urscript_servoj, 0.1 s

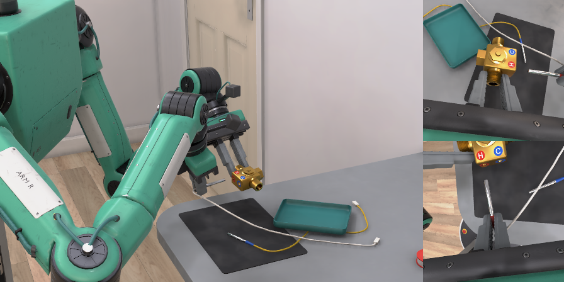R joints 57 32 -63 123 -107 88 41, 451 -27 99, 2 39 -92, 65 -70 -28, 5. L joints 16 0 -16 130 24 -105 162, 515 67 100, 47 -47 -75, -74 -67 -5, 21. Torso joints 586. Camera 744 -1282 730, -19 90 -38, 98 19 -3
servoj([1.0030, 0.5597, -1.0976, 2.1504, -1.8741, 1.5430, 0.7100]) # right
rq_move(245) # right
servoj([0.2818, 0.0055, -0.2750, 2.2611, 0.4132, -1.8321, 2.8304]) # left
rq_move(207) # left
set_torso([0.586])

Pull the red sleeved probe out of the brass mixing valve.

servoj([1.0033, 0.5593, -1.0978, 2.1512, -1.8750, 1.5432, 0.7111]) # right
rq_move(254) # right
servoj([0.2519, 0.0102, -0.2652, 2.2740, 0.4273, -1.7994, 2.8137]) # left
rq_move(255) # left
